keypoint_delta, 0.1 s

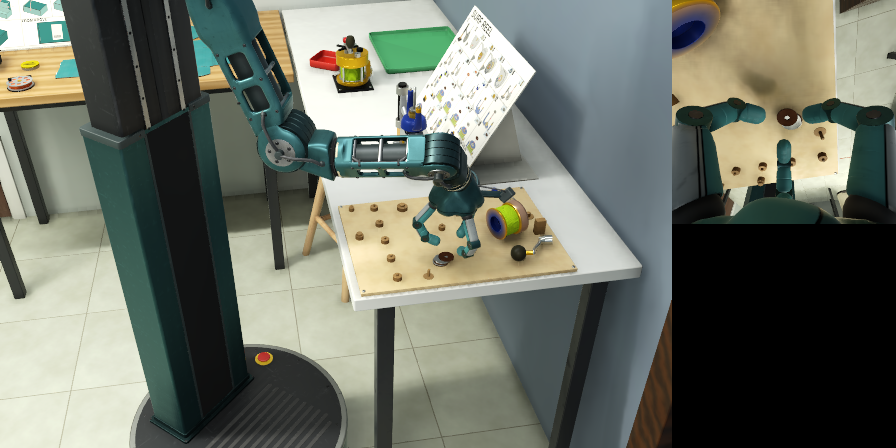R 197 843 1120, 0 100 0, -60 0 -80, 46, tips 0 -32 136, 27 16 137, -27 16 137. Base. Camera 883, -2 57 82, 100 3 0

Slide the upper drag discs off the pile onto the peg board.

R488512496500500501500500501t500500501i500500500m500500500
